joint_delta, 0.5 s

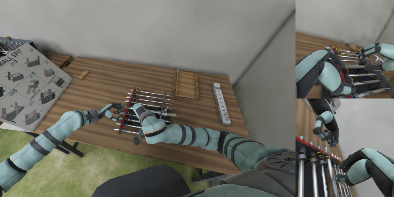R joints 27 30 -55 129 11 -99 76, 418 -67 127, 47 -11 -88, 85 34 41, 15, tips 13 25 105, 18 53 105, 4 53 105. L joints 33 40 -46 98 111 -36 26, 426 9 118, -38 -83 -41, -91 41 1, 16, tips 14 -19 91, 14 -60 91, 5 -36 62. Torso joints 290. Base. Camera 109 -20 613, 60 -17 -78, -25 -97 2

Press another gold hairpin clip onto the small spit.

R684584525430974674225499t500500499i501500500m500500500 L543610475645079490747501t500500500i500500500m500500500 B500500500
